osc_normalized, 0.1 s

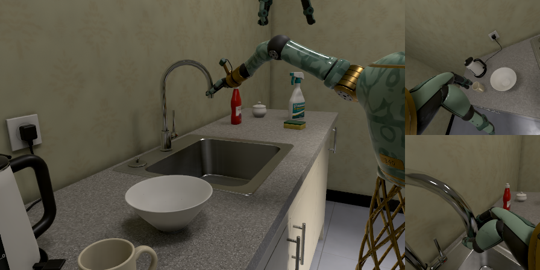R 323 -696 395, 75 -33 -58, -40 -92 0, 13, tips 13 26 104, 18 49 104, 3 53 105. L 378 -34 599, 0 0 -100, -100 0 0, 81, tips 13 10 103, 18 -89 104, 3 -89 105. Camera 701 494 537, -27 -93 -24, -96 29 -3

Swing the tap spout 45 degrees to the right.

[-0.004, -0.041, 0.000, 0.000, 0.000, 0.000, 0.67, 0.003, -0.010, 0.004, 0.000, 0.000, 0.000, 0.000, 0.000, 0.000, 0.000, 0.001, 0.000, 0.000, 0.000, 0.000, -1.00, 0.000, 0.000, 0.000, 0.000, 0.000, 0.000, 0.000, 0.000, 0.000]
